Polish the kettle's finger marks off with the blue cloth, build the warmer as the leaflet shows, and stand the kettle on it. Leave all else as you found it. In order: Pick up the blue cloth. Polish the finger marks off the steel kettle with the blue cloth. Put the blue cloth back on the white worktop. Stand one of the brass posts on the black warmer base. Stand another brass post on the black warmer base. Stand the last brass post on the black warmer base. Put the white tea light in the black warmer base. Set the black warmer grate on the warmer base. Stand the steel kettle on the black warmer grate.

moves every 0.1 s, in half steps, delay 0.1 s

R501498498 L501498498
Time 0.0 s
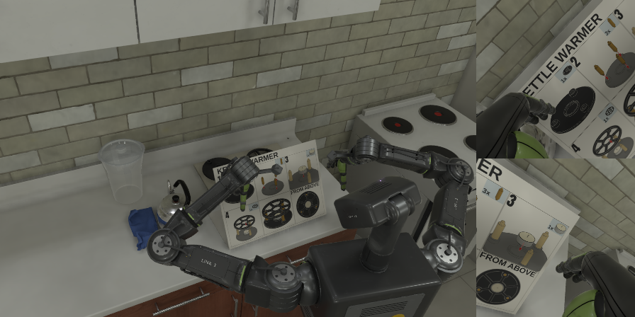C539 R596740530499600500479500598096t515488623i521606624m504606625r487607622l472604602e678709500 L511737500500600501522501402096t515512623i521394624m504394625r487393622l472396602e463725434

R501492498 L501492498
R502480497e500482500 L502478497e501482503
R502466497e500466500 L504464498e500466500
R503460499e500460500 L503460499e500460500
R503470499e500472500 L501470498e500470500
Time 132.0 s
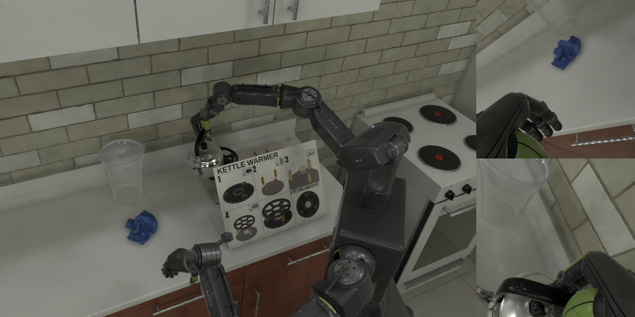C539 R480739580514598490417517552000t516543621i524550625m505542621r490542556l478542551e573690572 L473766442500600500575500434042t515482624i521425626m504424625r487424622l472422609e519733356

R560498571500534500500e540500523
R558498569501532499500e534502520
R554498565501530499500e531502517
R534498540500520500500
R513496513
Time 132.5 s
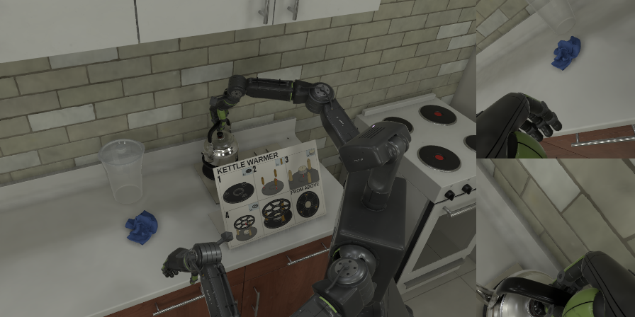C539 R495740599511598486436517575000t516543621i524550624m505542621r490543556l478542551e583691578 L473766442500600500575500434042t515482624i521425626m504424625r487424622l472422609e519733356

hold
Rt504525487i493479489
hold
hold
hold
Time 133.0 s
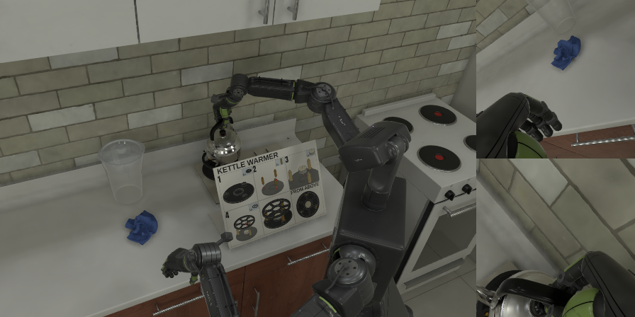C539 R495740599511598486437517575000t516543621i524550625m505542621r490543556l478542551e583691578 L473766442500600500575500434042t515482624i521425626m504424625r487424622l472422609e519733356

R504494496
hold
Rt504525488i493478488
hold
hold
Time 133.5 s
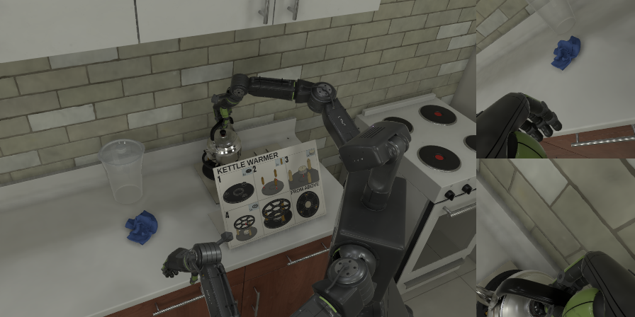C539 R495740599511598486437517575000t516543622i524550625m505542621r490543556l478542551e583691578 L473766442500600500575500434042t515482624i521425626m504424625r487424622l472422609e519733356

R494500494
R487506490
R484506487
R484504487i493477487m499492495
R494504494499500501500
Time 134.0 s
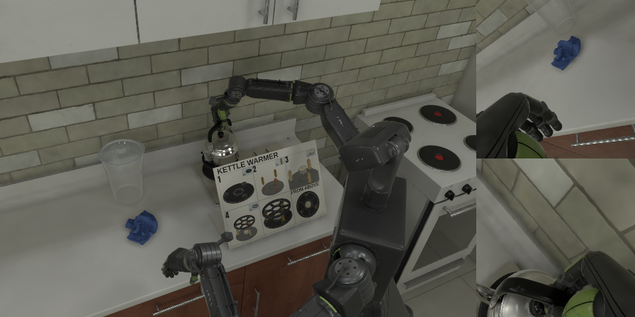C539 R492742597511598486437518575000t516543622i523550625m505542621r490543556l478542551e580691577 L473766442500600500575500434042t515482624i521425626m504424625r487424622l472422609e519733356

R504504501497500503500
R507504504496500504500
R508504506496500504500
R507506504496500504500
R506508503t503519491i494482491m499494496
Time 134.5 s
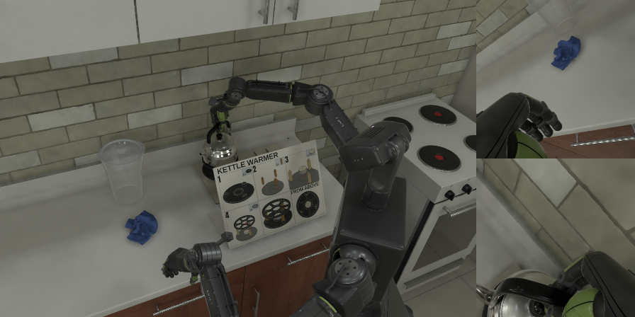C539 R493744598508598483436518575000t516543622i524549625m505542621r490543556l478542551e582693578 L473766442500600500575500434042t515482624i521425626m504424625r487424622l472422609e519733356

R506508500497500500500t501507498i498494498m500498499
R503504497t500499500i500501500m500501500
R501498499500500500500t500497500i500503500m500503500
Rt499496500i500504500m500505500
Rt498480501i502520500m501524503r500498503l500498504
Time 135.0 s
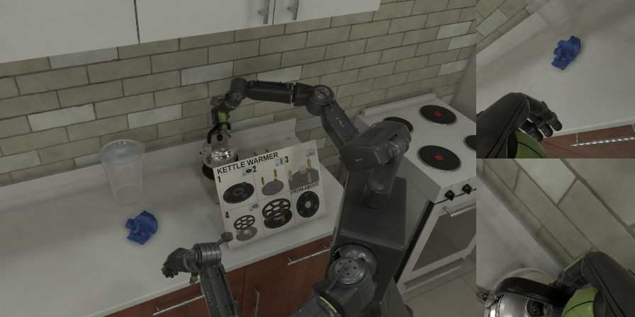C539 R493745598507598481436519575000t517541622i524552625m506544622r490543556l478542551e582694579 L473766442500600500575500434042t515482624i521425626m504424625r487424622l472422609e519733356

Rt498477502i500518500m502527504r500498506l500499503
Rt499485502i499515500m500520502r500499504l501498506
Rt500496501m499509500r500500502l501500503
Rm499503500r500500502l500500503
Rt500501500l500500502
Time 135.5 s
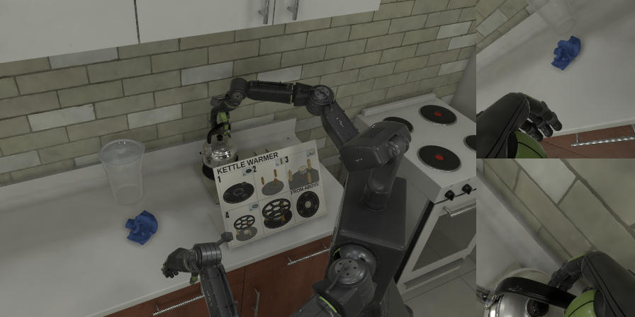C539 R493745598507598482436519575035t515521624i524572625m506571625r490541561l479540556e582694579 L473766442500600500575500434042t515482624i521425626m504424625r487424622l472422609e519733356

Rr500500502
Rt500499500r500500502
Rr500500502l500500501
Rr500500502
hold
Rr500499501
R503492497l501499501
R503462497
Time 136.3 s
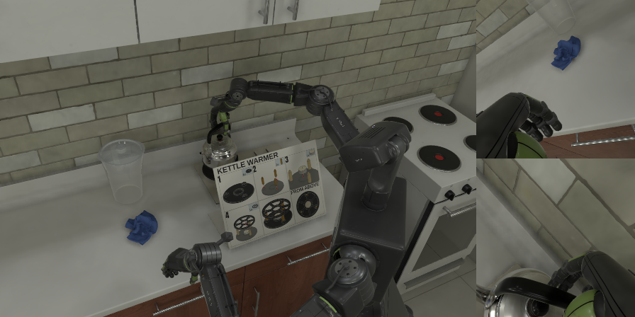C539 R493745598507598482436519575036t515521624i524572625m506572625r490540566l478539559e582694579 L473766442500600500575500434042t515482624i521425626m504424625r487424622l472422609e519733356

R503430497
R508420491e497468486
R520422483e508464489
R542430463
R564440445
